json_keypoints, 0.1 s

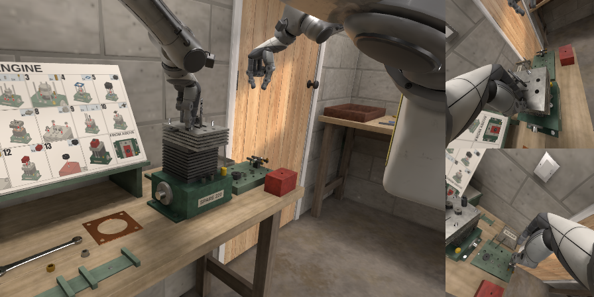R 592 -246 352, 0 0 -100, 100 -1 0, 11, tips 15 31 134, 17 70 135, 7 47 80, -11 44 71. L 611 17 256, 0 0 -100, -56 83 0, 2, tips 16 -38 134, 17 -64 135, 7 -48 76, -11 -43 67. Base. Camera 42 512 422, 64 -71 -29, -73 -68 6
{"right": {"points": [591.8, -246.3, 472.2, 576.5, -246.1, 352.2, 607.3, -246.3, 352.2], "thumb": [15.5, 31.5, 133.7], "index": [16.9, 70.0, 135.2], "middle": [6.8, 47.1, 79.9], "ring": [-10.6, 43.6, 71.1]}, "left": {"points": [611.5, 16.5, 375.7, 604.8, 25.6, 255.7, 617.1, 7.5, 255.6], "thumb": [16.4, -37.6, 134.1], "index": [17.2, -63.7, 135.2], "middle": [6.5, -47.6, 76.1], "ring": [-10.7, -43.2, 67.0]}, "base": [0.0, 0.0, 0.000]}

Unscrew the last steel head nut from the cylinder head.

{"right": {"points": [592.0, -246.5, 472.1, 576.7, -246.3, 352.1, 607.3, -246.5, 352.1], "thumb": [15.6, 31.4, 133.7], "index": [16.8, 69.6, 135.1], "middle": [6.8, 47.2, 80.1], "ring": [-10.6, 43.8, 70.8]}, "left": {"points": [610.8, 15.7, 374.8, 603.5, 23.2, 254.9, 616.9, 8.3, 254.8], "thumb": [17.2, -44.1, 132.0], "index": [18.0, -58.7, 133.6], "middle": [6.6, -47.6, 73.1], "ring": [-10.7, -43.2, 64.0]}, "base": [0.0, -0.1, 0.000]}
